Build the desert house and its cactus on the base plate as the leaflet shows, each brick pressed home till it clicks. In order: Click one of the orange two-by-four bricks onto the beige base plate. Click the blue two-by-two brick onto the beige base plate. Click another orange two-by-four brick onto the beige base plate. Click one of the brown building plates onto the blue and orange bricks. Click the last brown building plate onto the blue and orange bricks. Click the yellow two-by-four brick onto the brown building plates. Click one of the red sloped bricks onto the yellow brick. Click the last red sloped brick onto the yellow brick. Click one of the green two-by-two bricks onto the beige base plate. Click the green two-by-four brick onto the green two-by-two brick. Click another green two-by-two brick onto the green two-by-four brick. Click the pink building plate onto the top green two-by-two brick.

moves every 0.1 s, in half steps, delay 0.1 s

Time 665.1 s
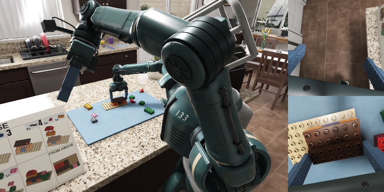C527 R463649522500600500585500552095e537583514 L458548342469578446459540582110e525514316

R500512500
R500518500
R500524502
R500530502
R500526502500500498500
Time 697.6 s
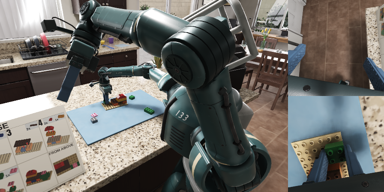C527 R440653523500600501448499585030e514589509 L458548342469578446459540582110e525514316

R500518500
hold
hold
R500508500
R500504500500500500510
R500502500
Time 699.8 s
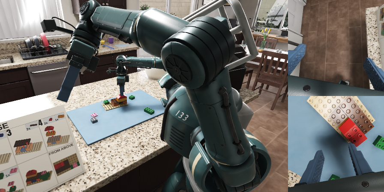C527 R472631513499600501503499600047e546580514 L458548342469578446459540582110e525514316

R580502475498534498500
R580506475498534500500
R580510475500534500500e578496476
R580514475500534498500
R576520474498534498500
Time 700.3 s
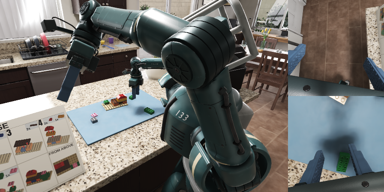C527 R497632505500600501538499592047e572577508 L458548342469578446459540582110e525514316

R574530476498534500500
R568538480500534500500
R553544484500530500500e551502468
R537546489500524500500e532506479
R521538494498518498500e515502491
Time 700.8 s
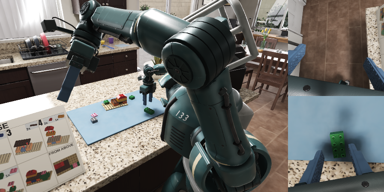C527 R512642500499600500562500579047e586576500 L458548341469578446459540582110e525515316

R508526497500512498500e500502500
R502514500500506500500
R500506500
R500502500
hold
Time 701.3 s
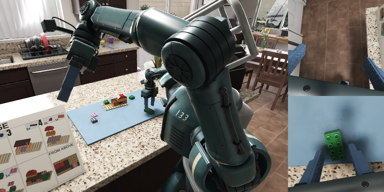C527 R514647499500600500568500574047e588577499 L458548342469578446459540582110e525514316

hold
R500508500500498500500
R500518498
R500526500500498500500
R500528500
R500524500
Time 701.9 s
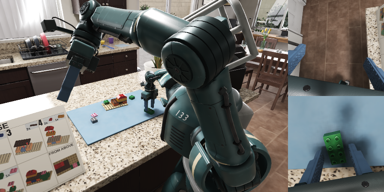C527 R514651499500600500567500575047e587577499 L458548342469578446459540582110e525514316

R500518500
R500510500
R500504500
R500502500
hold
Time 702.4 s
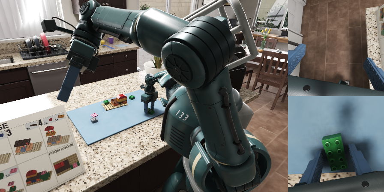C527 R514655499500600500567500575047e586577500 L458548342469578446459540582110e525514316

R500500500500500500460
R500500500500500500460
R500500500500500500460
R500500500500500500466
hold
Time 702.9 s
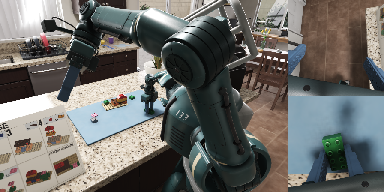C527 R514655499500600500567500575031e586577500 L458548342469578446459540582110e525514316

hold
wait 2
R498482502500494500500
R494462501500486500500
R477446506500478500500e487500507
R459438513500472500500e468506519
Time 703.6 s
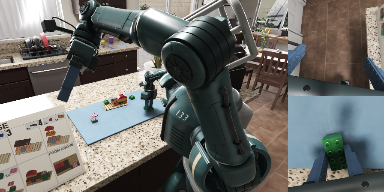C527 R512647500500600500559500581030e586577501 L458548341469578446459540582110e525514316

R440442517500466500500e447506532
R428450520500464500500e437504537
R422460524500464500500e423508538
R418466525500464500500
R413474527500464502500
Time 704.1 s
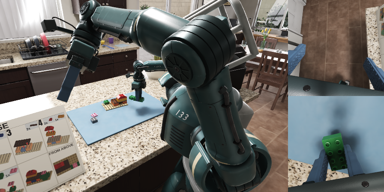C527 R492634506500600500529500596030e567578510 L458548342469578446459540582110e525514316

R413482527500464500500
R413486527502464500500
R413490527502464502500
R413496527500466502500e413520507
R413500527500466502500
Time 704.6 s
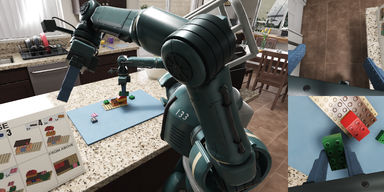C527 R468631513501600499495501600030e543581515 L458548341469578446459540582110e525514316

R411506527502464502500
R413514527502464502500
R417526527502464502500
R422536526502466500500
R438546521502470500500
